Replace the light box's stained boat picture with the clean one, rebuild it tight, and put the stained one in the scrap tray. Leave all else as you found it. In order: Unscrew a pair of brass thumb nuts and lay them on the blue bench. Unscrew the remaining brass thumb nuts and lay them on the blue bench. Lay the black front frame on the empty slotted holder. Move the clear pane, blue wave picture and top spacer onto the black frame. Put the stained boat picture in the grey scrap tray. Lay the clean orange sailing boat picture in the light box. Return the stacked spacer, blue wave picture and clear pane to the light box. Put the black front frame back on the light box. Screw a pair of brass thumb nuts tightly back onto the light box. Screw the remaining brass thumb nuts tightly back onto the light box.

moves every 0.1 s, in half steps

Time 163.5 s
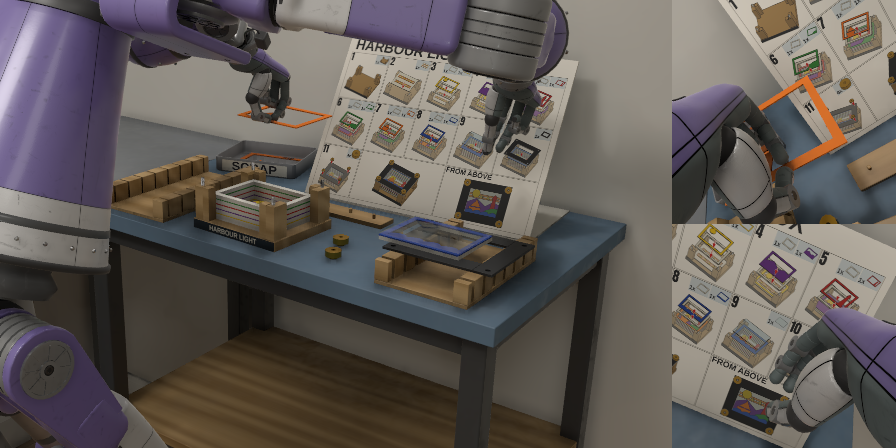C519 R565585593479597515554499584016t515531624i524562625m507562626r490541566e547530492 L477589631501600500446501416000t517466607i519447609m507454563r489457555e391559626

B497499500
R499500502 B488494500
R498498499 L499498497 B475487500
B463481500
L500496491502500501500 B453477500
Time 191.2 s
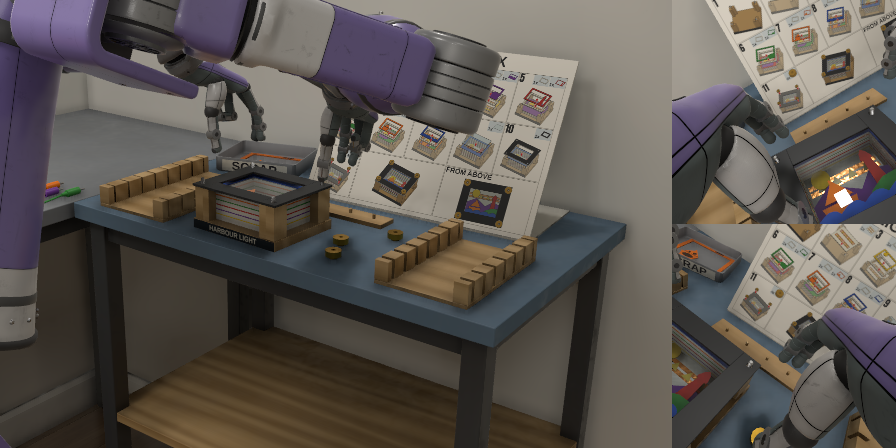C519 R508592582486599507534498594073t515504624i524590625m506594625r490540566e534541484 L468589603517598489437502423074t515495625i523408625m506405626r490460566e369551583

R589556516494446481500t500514500i500487500m500488500 L610496434509508514500t500489500i500511500m500512500e627514508
R581580514496450482500t500514500i500488500m500488500 L615502432510508515500t500488500i500513500m500512500e636510500
R567584511497458485500t500510500i500489500m500488500 L613508433511508513500t500490500i500512500m500512500e632508486
R546570506498470487500t500502500i500495500m500489500 L604532435510508512500t500492500i500511500m500512500e621512473
R529544504500482491500t500501500i500496500m500495500 L594556443509508509500t500501500i500501500m500501500r500500499e604518462
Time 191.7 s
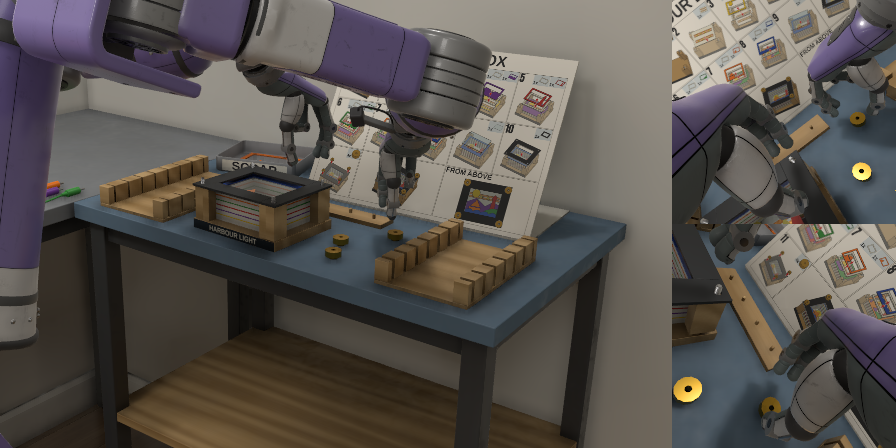C519 R527610585498600500494500600038t515521624i524573625m506575625r490540566e531542489 L496591586504600497431500428042t515481625i523424625m506424626r490460566e403554581

R512522502500492496500t500498500i500499500m499500500 L566586460508506506500t500501500i500501500m500502500r500500499e569530460
Rt500501500i500498500m500501500r500500499 L540598476504504505500t500500499i500501500m500501500r500499500e538536463
Rm500498500 L518584487r500500499e517530473
Rt500501500m500499500 L508556493t500498500m500502500r500500501
Rt500501500i500499500m500499500 L504526497t500499500r500501500
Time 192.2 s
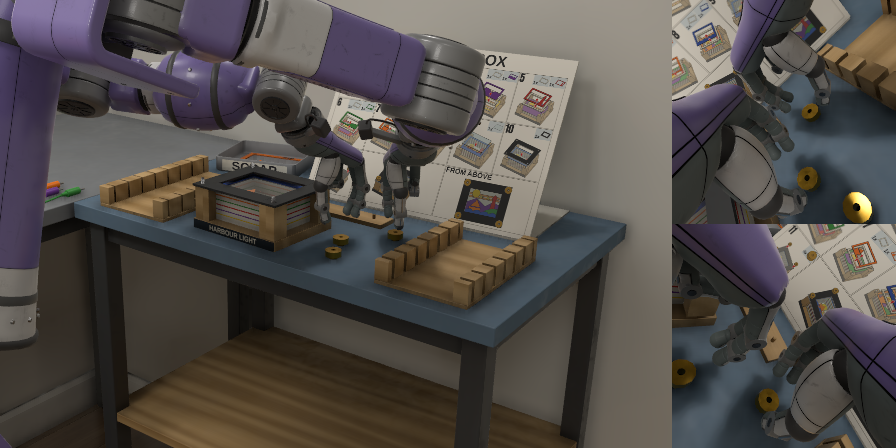C519 R529612585500600500491500600036t515521624i524571625m506573625r490540566e530544490 L507611579500600500429500430038t515480624i523427625m506427626r490460565e414561573

Rt500501500 L501510498t500499500
Rm500499500 Lm500501500
Rt500501500i500501500r500500501 Lt500499500i500501500
R500502500m500499500 L500502500t500498500i500502500
R500508500 L502508501t500496499m500502499
R500518500 L503516499t500499500m501501500
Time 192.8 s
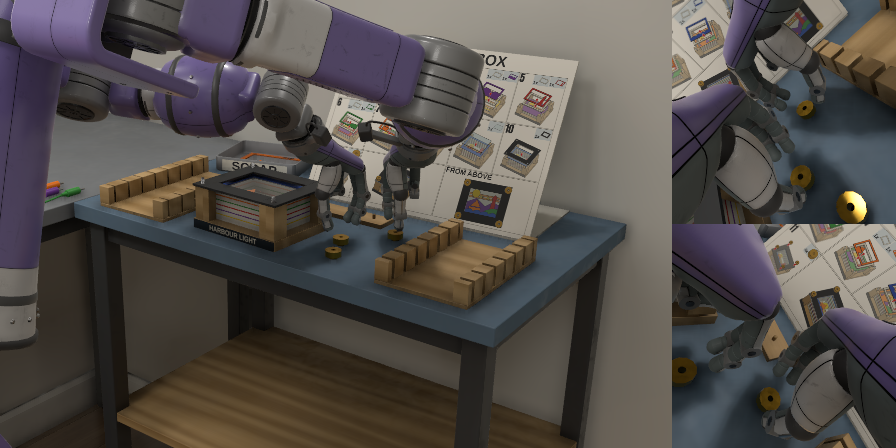C519 R529614585500600500491500600035t515522624i524572625m506572625r490540566e530544490 L507613579500600500429500430033t515477624i523429625m506429625r490460566e414562572

R500524500 L503522499
R500526500 L502524496
R500524500 L501526498
R500520500t500503500i500497500m500497500 L500526500t500498500i500503500m500503500
R500510500t500508500i500491500m500492500 L500516500t500493500i500508500m500509500
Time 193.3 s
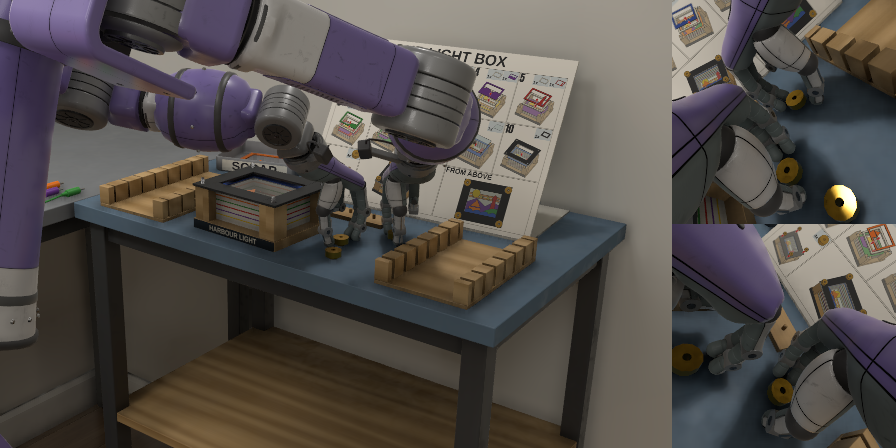C519 R529619585500600500491500600032t515523624i524570625m506570625r490540566e528547491 L508620579500600500429500430031t515477624i523430625m507430626r490460566e415564570

Rt500512500i500488500m500488500 Lt500489500i500512500m500513500
Rt500511500i500488500m500488500 Lt500489500i500511500m500511500
Rt500504500i500494500m500495500 Lt500496501i500506500m500501500
R500504500t500503499i499498499m500499499r500500499 Lt500497499i500501499m499503498
Rt501508497i499498498m500498498r500500498 Lt501492497i499502498m499505497r500499499
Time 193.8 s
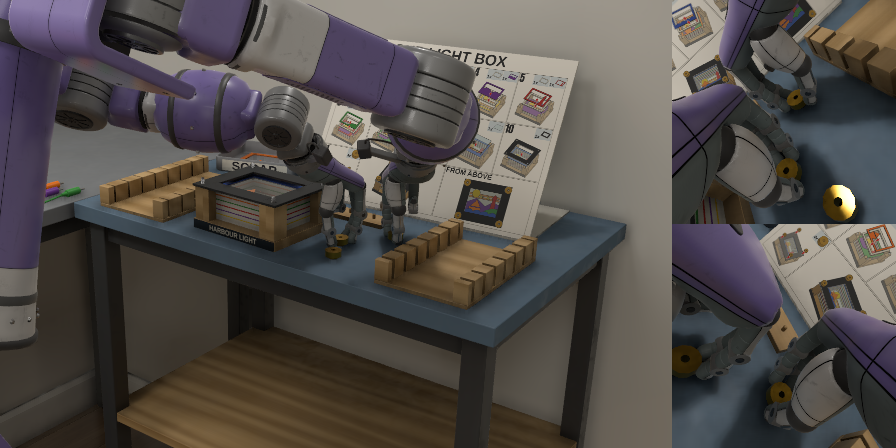C519 R529619585500600500491500600018t515529625i524561626m506562626r490540566e528547491 L508620578500600500429500430018t515472625i524439626m506438626r490460566e415564570

Rt501513496i499496498m500496497r500500497 Lt501488496i499504498m499507497r500500497
R500502500r500500497 L500500500i499505498
R500492500i499493498m500494498r500500497 L500488500t501488497m500507498r500500497
R497476501500498500500r500500497 L499474502i499506499r500500497
R490446506500490500500 L496450503
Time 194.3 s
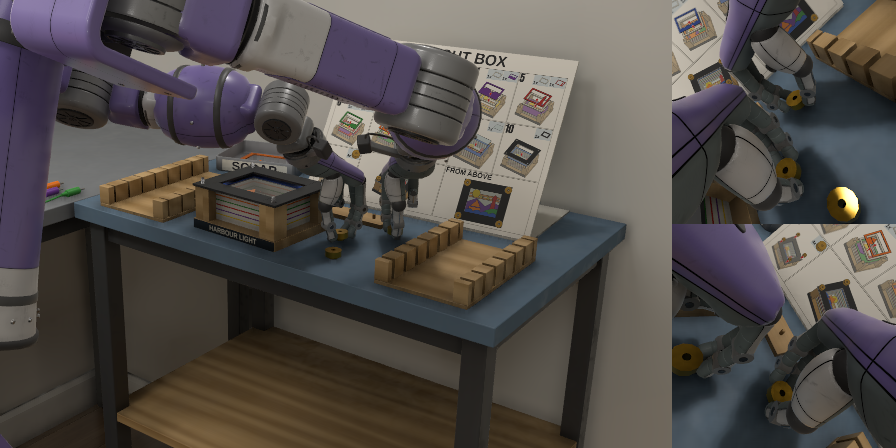C519 R529616585500600500489500599017t515530624i524561625m506562625r490540561e529547491 L507616578500600500429500430017t515471624i523440625m506438626r490460561e414564571

R477422508500482500500r500500497 L488428505500498500500m500507497r500500497e491472525
R460400515500470500500 L475404509500494500500e484464535
R448392518500460500500 L459398512500490500500r500499497e475464534
R433400523499450502500r500501498 L431414520500484500500e454474535
R422424527497442501500 L406440527499476502500e434484531
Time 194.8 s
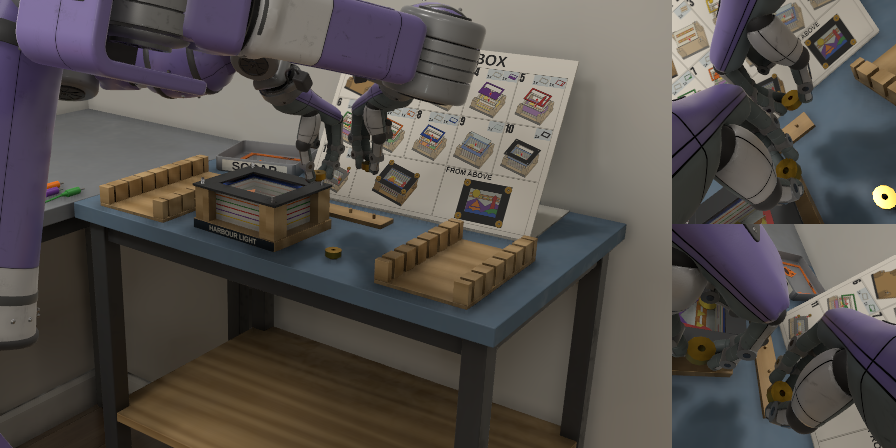C519 R516591590500600500456500590017t515530624i524561625m506562625r490541558e530537494 L496594582501600500436501423017t515471624i523440626m507439626r490459557e408556579

R417480528497438501500 L390470532499472502500r500499499e417496524
R422526527500440500500r500501498 L386488535499472502500e409500518
R441546518500454500500 L384502536499472502500e403500512
R464532513502472501500 L385504534499472502500r500499499
R484516505502486501500 L391512530499474502500
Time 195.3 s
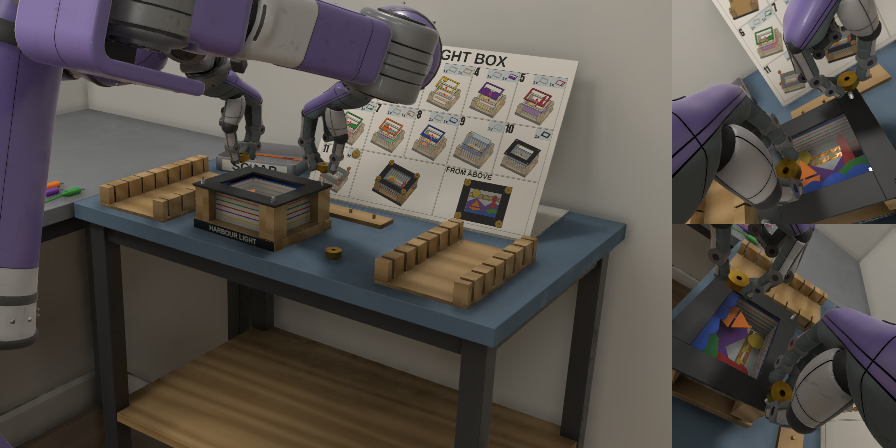C519 R500596595500600500424500565017t515530624i524561625m506562625r490542556e519540509 L466591591501600500457500410017t515471624i523440626m507439626r490458556e384556583

R495508502500496500500 L402522527499476502500
R500500500 L432524521500484500500
L462524512500490500500
L484516505
hold
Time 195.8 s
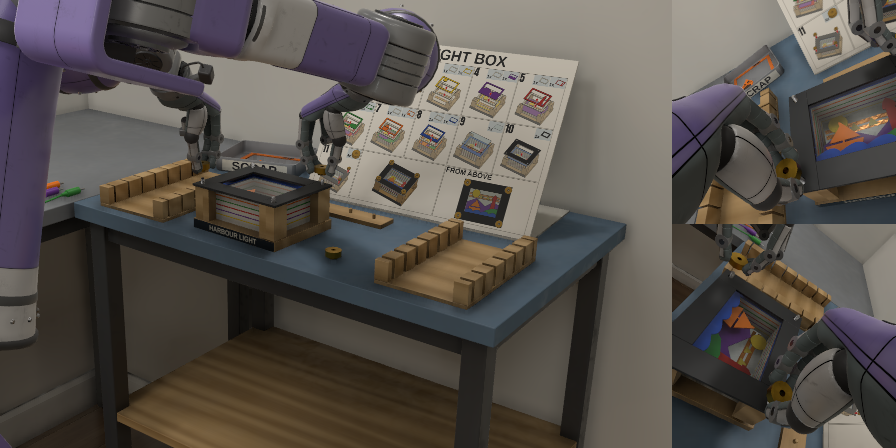C519 R500597595500600500424500564017t515530624i524561625m506562625r490542556e519540510 L453596595501600500467500406017t515471624i523440626m507439626r490457556e369556581

hold
hold
R501508503 L504510502
R501516503 L505518503
R501520503 L504522502
R501516503500504500500 L503518499500506500500e496498500
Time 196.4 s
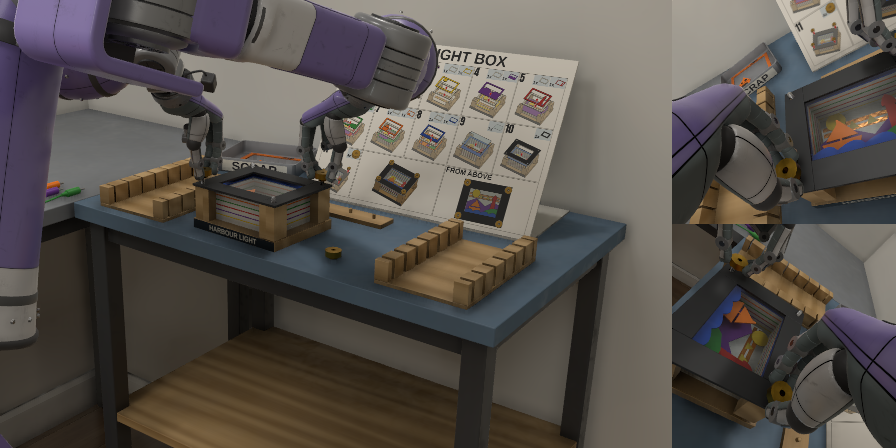C519 R500600596500600500424500565017t515530624i524561625m506562625r490542556e517541510 L454599596500600500467500406016t515471624i523440626m507439626r490457556e370557580

R502512501498532499500 L501512498500532500500e473482504
R502506501499564497500 L499510497499562502500e451468503
R500502500501580498500 L497508496499580502500e442462503
R501504498502578501500 L499506497500580500500e449460502
R501504498502576501500 L498506499500578500500
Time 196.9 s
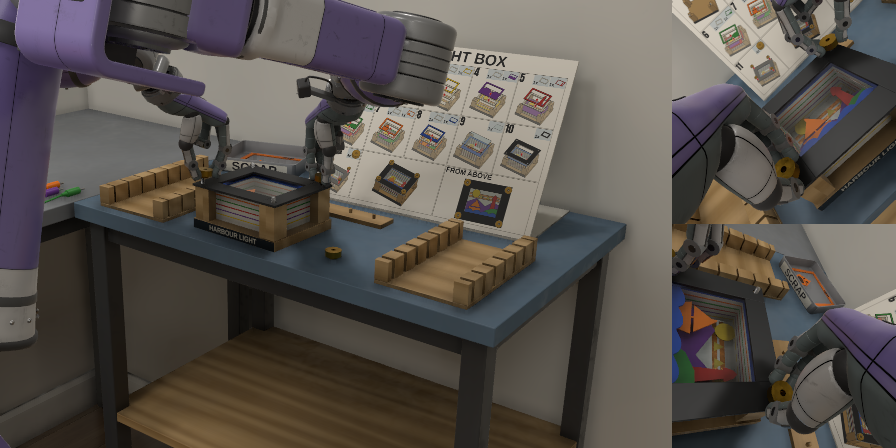C519 R500600596500600499471501596016t515530624i524561625m506562625r490542556e524539503 L454600595500600500421500439016t516471624i523440626m507439625r490457556e360549582

R501504498500578500500 L497508501500578500500e474458507
R502502501500582500500 L496508500500580500500e485460510
R502502501500584500500t503511497m500493497r500501500 L495508502500582500500
R503502499500584500500 L496508503500582500500t499489497i500504498
R503502499498586499500 L498506504500586500500
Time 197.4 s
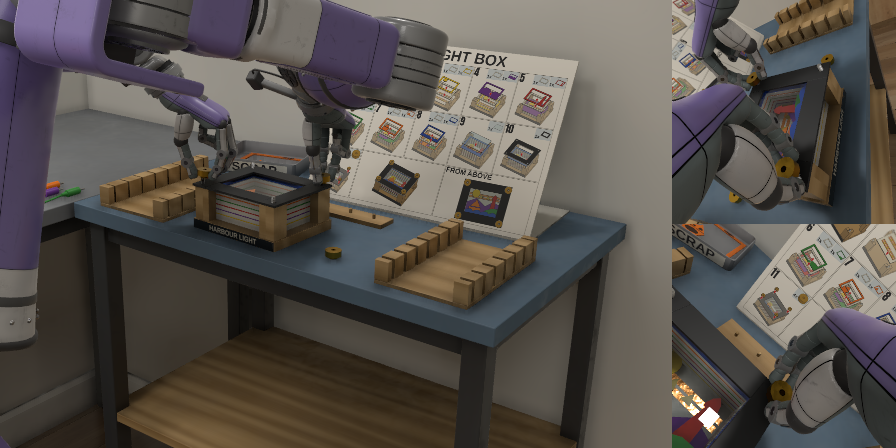C519 R500600596499600500544500590016t516530624i525562625m507562625r490543556e523541505 L454600595500600501400500509016t517470624i524440625m507439625r490457556e358541584

R502502501499588497500 L498506504499588502500
R502502501499594497500 L498506504499594502500
R502502501498604499500 L499508502500606500500t497489497
R502502501498600499500e418506561 L500506500500602500500
R501502498499562497500 L501502498498564499500
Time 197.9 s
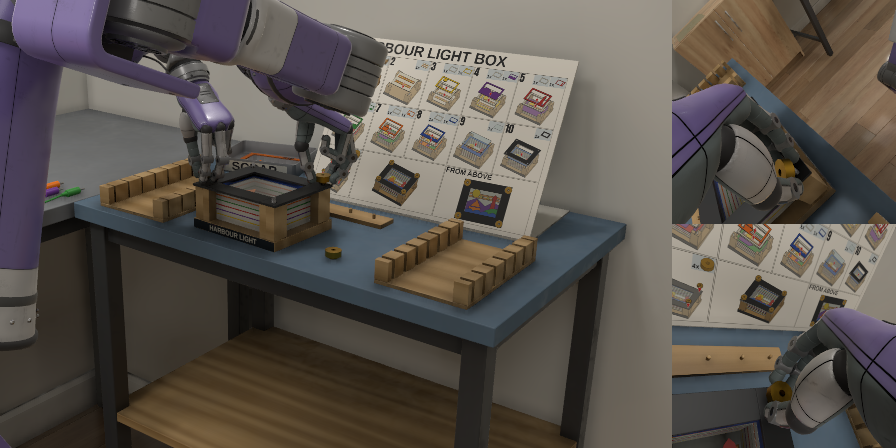C519 R500600596500600499597500525016t516530624i524561625m507561625r490543556e506546518 L454601595500600500441500581015t515470624i524442624m507438626r490457556e374543588

hold
hold
R500502500500500500500 Lt500489497i499501500m499508497
hold
hold
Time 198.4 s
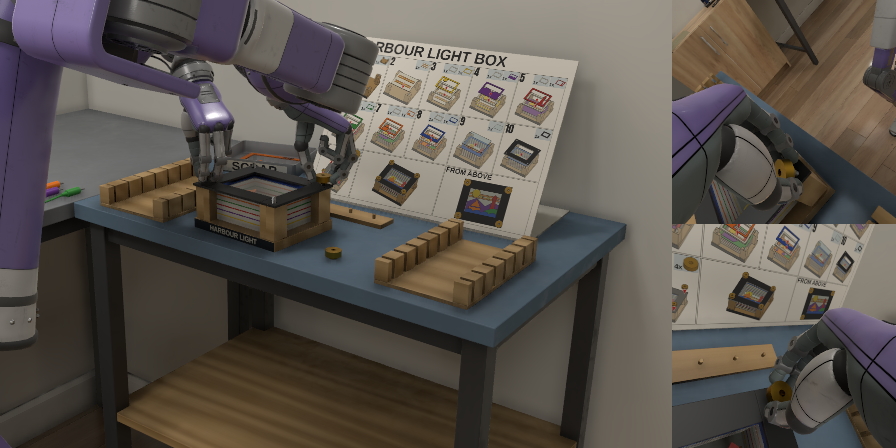C519 R500600596500600499598500521016t516530624i524561625m507561625r490543556e503545520 L454601595500600500445500583015t515470624i523442625m506438626r490457556e377543588

L502490501
L503482504
L511484513
L521494520
Rt500512496m499495498 L523502521
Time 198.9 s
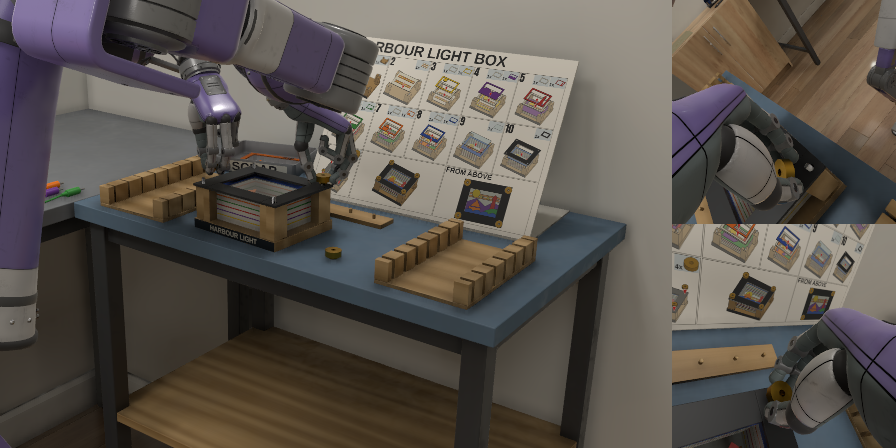C519 R500600596500600499598500522016t516530624i524561625m507561625r490543556e503545520 L457598598500600500445500583015t515470624i523442625m506438626r490457556e380543589

L517508516
L509512509502500501500
L503514504
L500514500
L500510500t499492498i500501500m500506498
